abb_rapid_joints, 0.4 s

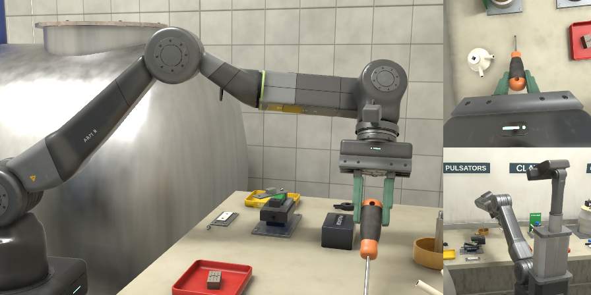R joints -6 59 36 -25 92 -76, 751 -78 110, -6 -44 -90, -99 13 0, 32. Torso joints 318. Camera 661 -903 367, -18 97 -18, 98 18 0
MoveAbsJ [-6.4,59.0,35.5,-25.2,91.9,-75.8], vmax, fine, tool0;
g_MoveTo 31.9;
Set_torso [318.0];

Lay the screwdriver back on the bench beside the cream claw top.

MoveAbsJ [-8.8,62.3,39.8,-23.9,85.7,-70.0], vmax, fine, tool0;
g_MoveTo 15.3;
